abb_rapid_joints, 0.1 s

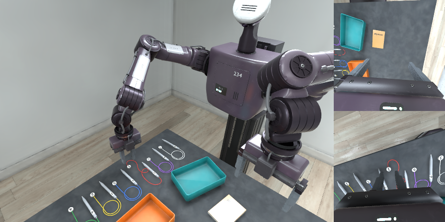R joints 110 15 -126 72 -64 29 64, 589 -117 51, 0 3 -100, -99 10 0, 30. L joints 153 41 -147 93 -83 42 121, 483 343 251, 0 0 -100, 0 100 0, 110. Torso joints 678. Camera 849 425 658, -55 -64 -54, -76 65 1
T_ROB_R: MoveAbsJ [110.4,14.8,-126.4,71.8,-64.2,28.9,63.5], vmax, fine, tool0;
T_ROB_R: g_MoveTo 30.4;
T_ROB_L: MoveAbsJ [153.4,41.1,-146.7,93.0,-83.1,42.0,121.3], vmax, fine, tool0;
T_ROB_L: g_MoveTo 110.0;
Set_torso [678.1];

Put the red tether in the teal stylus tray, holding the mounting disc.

T_ROB_R: MoveAbsJ [110.3,14.7,-126.4,71.7,-64.1,28.9,63.5], vmax, fine, tool0;
